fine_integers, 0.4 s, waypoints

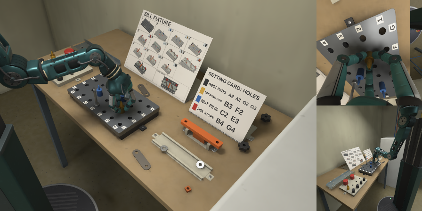R 137 -428 70, 0 -1 -100, 18 98 -1, 18, tips 0 -16 152, 15 8 152, -16 9 152. Base. Camera -673 -492 776, 75 -8 -66, -9 -100 1
13687,-42779,7028,-2895,-31272,178,1774,0,-1613,15227,1453,839,15166,-1612,931,15223,0,0,0

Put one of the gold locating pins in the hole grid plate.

13699,-42742,7028,-2890,-31268,127,2298,0,-1950,15253,1728,1011,15209,-1880,1099,15254,7,1,2
